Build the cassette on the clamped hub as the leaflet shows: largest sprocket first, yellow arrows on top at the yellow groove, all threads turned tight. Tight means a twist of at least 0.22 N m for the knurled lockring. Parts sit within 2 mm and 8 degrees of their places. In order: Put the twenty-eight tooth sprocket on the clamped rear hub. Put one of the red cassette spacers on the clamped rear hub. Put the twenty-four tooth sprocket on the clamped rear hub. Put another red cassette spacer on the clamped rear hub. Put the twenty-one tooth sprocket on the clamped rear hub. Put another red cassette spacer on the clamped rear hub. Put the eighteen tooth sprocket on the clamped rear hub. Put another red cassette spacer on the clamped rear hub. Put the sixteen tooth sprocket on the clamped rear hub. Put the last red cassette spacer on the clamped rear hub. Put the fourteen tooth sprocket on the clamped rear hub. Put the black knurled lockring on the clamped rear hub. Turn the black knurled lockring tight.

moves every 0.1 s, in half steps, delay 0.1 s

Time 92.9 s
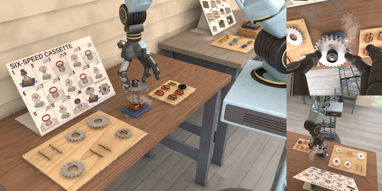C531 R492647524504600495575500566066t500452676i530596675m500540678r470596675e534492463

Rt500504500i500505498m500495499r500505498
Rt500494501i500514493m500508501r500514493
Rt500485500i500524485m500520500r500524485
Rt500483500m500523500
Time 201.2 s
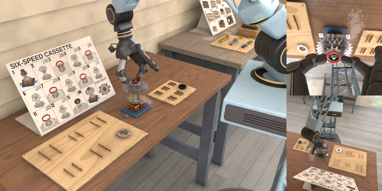C531 R491646523521596484561500579035t500469658i530614666m500527660r470618663e526499466

R503502499502500501500
R503502499503500503500
R503502499505500504500
R501502498505500504500
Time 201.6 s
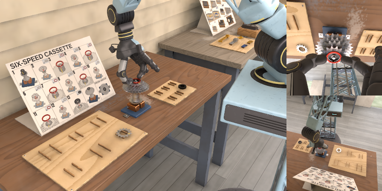C531 R491646523519597486561500579035t500469658i530614666m500527660r470618663e527498465

R500502500505500504500
R500502500504500506500
R500504500
R500504500503500503500
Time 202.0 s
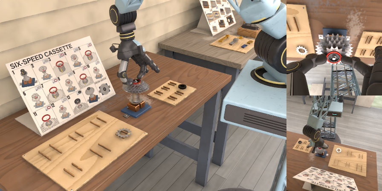C531 R491647523516598488561500579035t500469658i530614666m500527660r470618663e528497465

hold
hold
hold
hold
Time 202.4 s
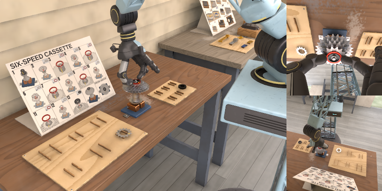C531 R491647523515598489561500579035t500469658i530614666m500527660r470618663e529496464

Ri500499500
Rt500501500i500499500m500499500
Rt500499500i500501500m500501500
hold
Rt500498500m500502500
hold
